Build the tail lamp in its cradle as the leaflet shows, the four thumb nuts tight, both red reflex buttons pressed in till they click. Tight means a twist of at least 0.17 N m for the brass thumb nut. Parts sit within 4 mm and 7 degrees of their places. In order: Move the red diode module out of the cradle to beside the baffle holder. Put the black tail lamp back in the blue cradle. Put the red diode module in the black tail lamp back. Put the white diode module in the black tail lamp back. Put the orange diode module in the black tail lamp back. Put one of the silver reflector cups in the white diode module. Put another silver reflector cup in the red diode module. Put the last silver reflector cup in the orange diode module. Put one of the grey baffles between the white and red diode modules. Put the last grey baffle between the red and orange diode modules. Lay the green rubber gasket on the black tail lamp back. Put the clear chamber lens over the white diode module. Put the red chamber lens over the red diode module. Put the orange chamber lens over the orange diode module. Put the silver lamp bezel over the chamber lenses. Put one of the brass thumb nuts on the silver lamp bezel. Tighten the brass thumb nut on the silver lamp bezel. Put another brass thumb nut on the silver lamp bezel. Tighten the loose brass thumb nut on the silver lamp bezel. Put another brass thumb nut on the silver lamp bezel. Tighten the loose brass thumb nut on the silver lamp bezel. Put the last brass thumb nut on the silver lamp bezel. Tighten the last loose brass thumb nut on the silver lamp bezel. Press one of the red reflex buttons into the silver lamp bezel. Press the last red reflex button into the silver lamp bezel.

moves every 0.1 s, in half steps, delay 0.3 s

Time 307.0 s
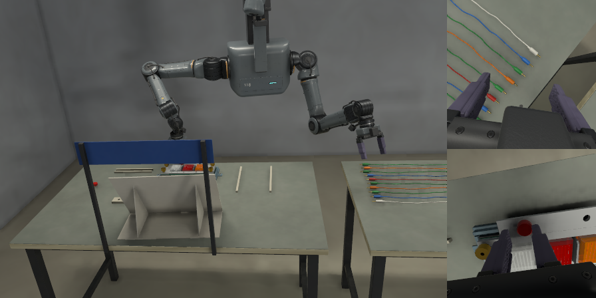C524 R421724728498600500600502496033e393616784 L651698645516591461407500462094e612692739

R378500466500436515500e503504501
R379500468502436514500
R379500468505436515500
R378500466506436517500
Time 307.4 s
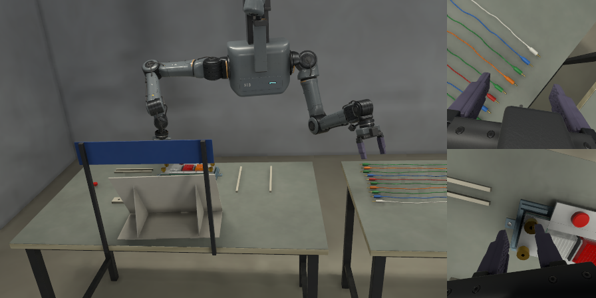C524 R395722721489599497591511540050e393615786 L651698645516591461407500462094e612692739

R380500465507436519500
R380500465508436518500
R378500466509436520500
R378500466511436519500
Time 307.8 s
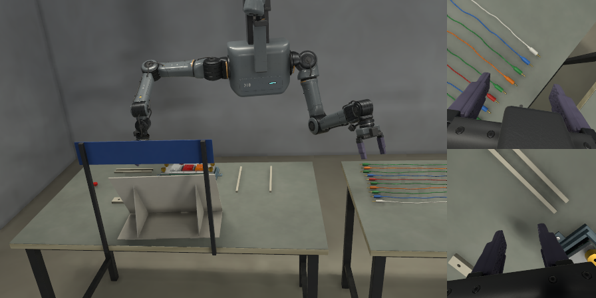C524 R368722714480598494559517579050e392614780 L651698645516591461407500462094e612692739

R379498468514438520500
R380498465514438520500
R381502467516440521500
R396514471516448519500
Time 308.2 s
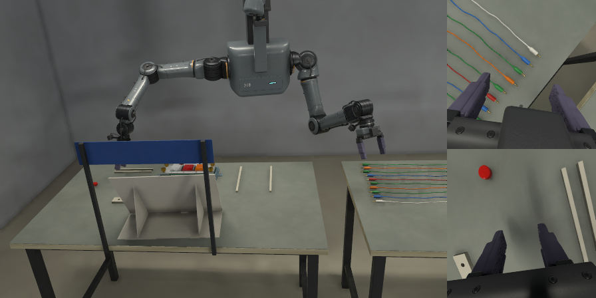C524 R341722707471595491513514598050e391616769 L651698645516591461407500462094e612692739

R417530475512458516500
R451538485507474510500
R484536494503490505500
R497522499e504508485
